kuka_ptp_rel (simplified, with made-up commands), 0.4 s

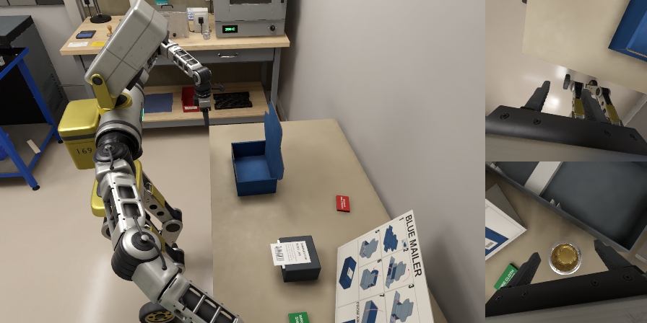R joints 92 79 -123 44 107 -43 13, 386 -768 90, 30 -34 -89, -75 -66 0, 104. L joints 115 70 -122 130 91 -78 57, 328 270 151, 0 0 -100, 0 -100 0, 60. Torso joints 444. Base. Camera 276 -885 945, 14 72 -68, 98 -19 0

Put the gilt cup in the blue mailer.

R: PTP_REL {A1 -8.83, A2 -2.64, A3 -0.34, A4 1.35, A5 3.39, A6 7.58, A7 3.66}
